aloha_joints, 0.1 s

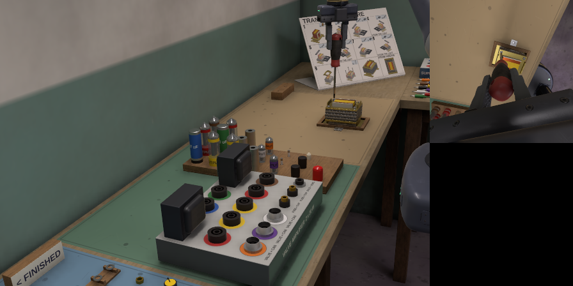R joints 51 55 37 1 89 7, 447 -477 1040, 0 1 -100, -85 -52 -1, 32. Torso joints 516. Base. Camera 98 1006 1329, 44 -82 -37, -89 -45 -7
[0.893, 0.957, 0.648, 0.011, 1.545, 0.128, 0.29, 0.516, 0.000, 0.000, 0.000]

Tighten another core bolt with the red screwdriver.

[0.889, 0.965, 0.648, 0.006, 1.542, -0.320, 0.21, 0.516, 0.000, 0.000, 0.000]
